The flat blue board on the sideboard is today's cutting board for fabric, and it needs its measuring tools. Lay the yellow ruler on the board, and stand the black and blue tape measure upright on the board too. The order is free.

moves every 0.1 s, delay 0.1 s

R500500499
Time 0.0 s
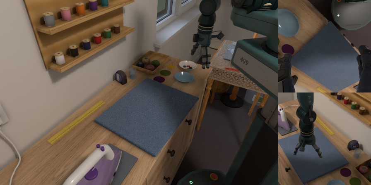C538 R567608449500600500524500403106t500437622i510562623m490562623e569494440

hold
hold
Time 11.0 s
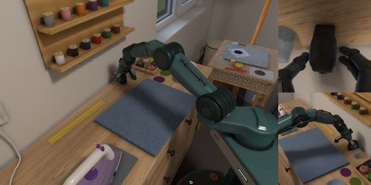C538 R476652483470584545427510432047t500468622i510530623m490530623e529588416

Rt500512500i500488500m500488500
Rt500502499i500499500m500499500
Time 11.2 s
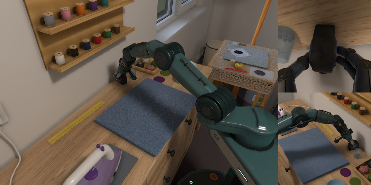C538 R476652484470584545427510432030t500477622i510522623m490521623e529588416

Rt500509496i500494498m500495498
Rt500518492i500487495m500489495
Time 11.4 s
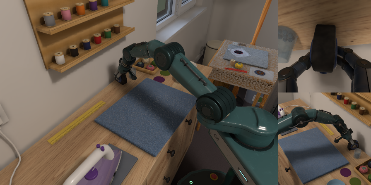C538 R476652483470584545427510432029t500478622i510522623m490520623e529588416

Rt500521491i500485494m500486495
R501497499t500522492i500482494m500484495
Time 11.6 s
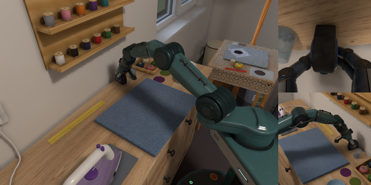C538 R476652484470584545427510432027t500479621i510521623m490520622e529588416

R502491499t500521492
R503484498
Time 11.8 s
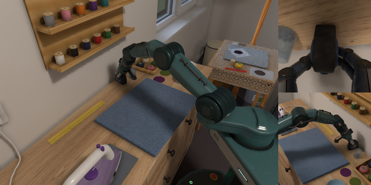C538 R476652483471585545427510432026t500480621i510521623m490520622e529588416

R508480494
R512479491
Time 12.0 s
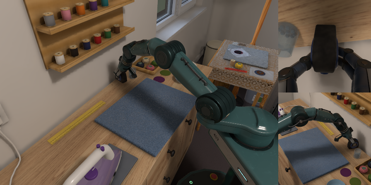C538 R477647483470584545427510432026t500480621i510521623m490520623e530584414

R512484491
R511490492
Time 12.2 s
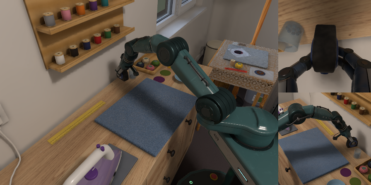C538 R479644481470584545427510432026t500480621i510521623m490520623e532580412

hold
R502497498
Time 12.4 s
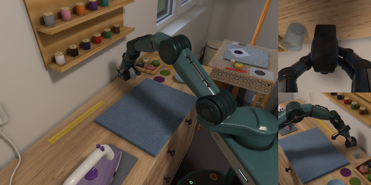C538 R481643480470584545427510432026t500480621i510521623m490520623e532579411

hold
hold
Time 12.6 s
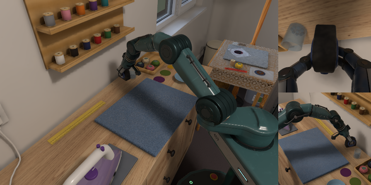C538 R481643480470584545427510432026t500480621i510521623m490520623e533578411

R512498494
R524498487
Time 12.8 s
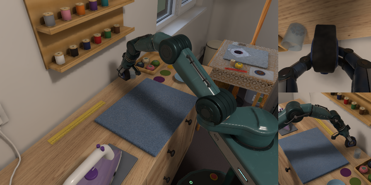C538 R481643479470584545427510432026t500480621i510521623m490520623e533578411

R533497480e516482481
R539498477
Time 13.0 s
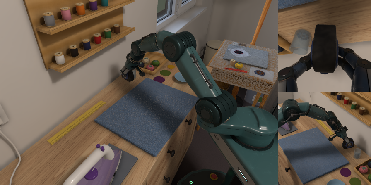C538 R488643476470584545427510432026t500480621i510521623m490520623e535574408

R543498475
R543498476
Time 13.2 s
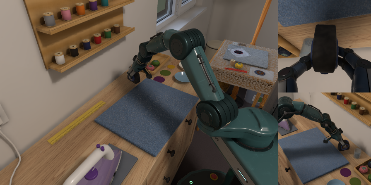C538 R496642471470584545427510432026t500480621i510521623m490520623e540570403

R538502479
R530507483
